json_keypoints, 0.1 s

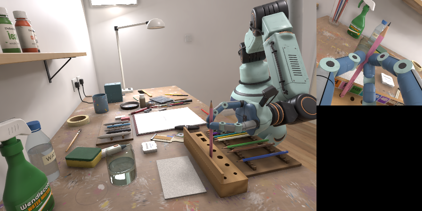R 468 524 141, 100 0 0, 0 -100 0, 3, tips 0 -15 148, 6 3 146, -6 3 146. Base. Camera 669 903 328, -16 -94 -30, -98 19 -7
{"arm": {"points": [347.7, 524.7, 140.9, 467.7, 536.0, 140.7, 467.7, 512.6, 140.7], "thumb": [0.0, -14.9, 148.4], "index": [6.3, 3.4, 146.0], "middle": [-6.2, 3.4, 145.7]}, "base": [0.0, 0.0, 0.000]}

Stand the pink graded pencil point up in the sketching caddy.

{"arm": {"points": [350.3, 524.2, 138.1, 470.4, 533.8, 138.4, 470.3, 513.8, 138.3], "thumb": [0.0, -4.9, 144.0], "index": [-0.6, -3.5, 141.2], "middle": [0.4, -2.7, 141.4]}, "base": [0.1, 0.0, 0.000]}
